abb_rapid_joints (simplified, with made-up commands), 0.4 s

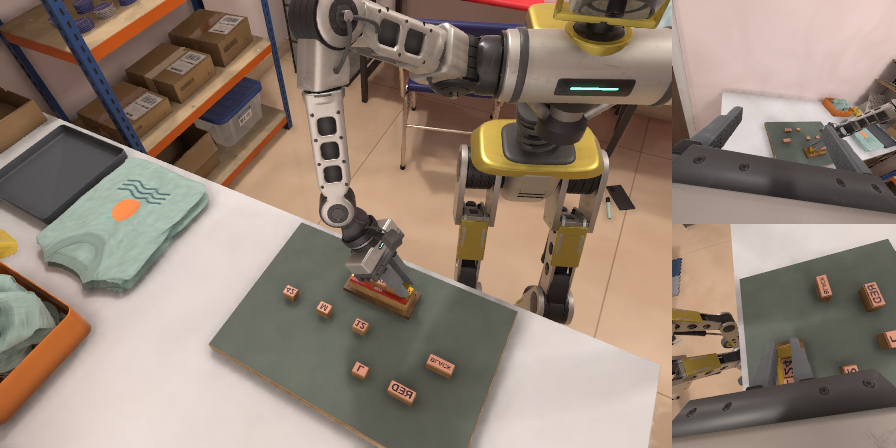R joints -36 139 -18 117 -144 -30 39, 366 -288 95, 23 58 -78, 93 -37 0, 19. L joints 57 36 -5 141 -106 87 35, 373 109 440, 66 -71 -24, -71 -70 13, 110. Torso joints 398. Base. Camera 801 -290 831, -60 -16 -78, -15 99 -8
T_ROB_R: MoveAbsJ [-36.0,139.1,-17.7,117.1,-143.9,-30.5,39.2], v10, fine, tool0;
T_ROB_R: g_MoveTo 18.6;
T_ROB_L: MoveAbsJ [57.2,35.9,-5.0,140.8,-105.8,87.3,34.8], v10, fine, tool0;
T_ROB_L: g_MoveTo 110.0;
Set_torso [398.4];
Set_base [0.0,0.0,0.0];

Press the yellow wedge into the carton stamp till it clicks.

T_ROB_R: MoveAbsJ [-39.8,137.0,-15.4,115.7,-143.6,-28.8,37.5], v40, fine, tool0;
T_ROB_R: g_MoveTo 0.0;
T_ROB_L: MoveAbsJ [57.2,35.8,-5.2,140.7,-105.9,87.2,34.7], v10, fine, tool0;
Set_base [-0.1,0.0,0.0];
